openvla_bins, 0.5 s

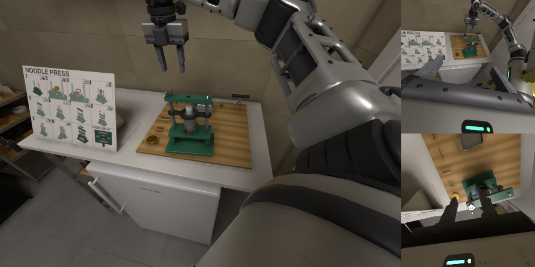R -88 -210 465, 5 65 76, 97 15 -19, 50. L -371 -74 -55, 45 -15 88, 86 35 -38, 110. Base. Head -42 43. Camera 466, 0 -73 -68

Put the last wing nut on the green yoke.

126 128 128 128 128 128 116 127 129 127 128 128 128 255 128 128 108 128 128
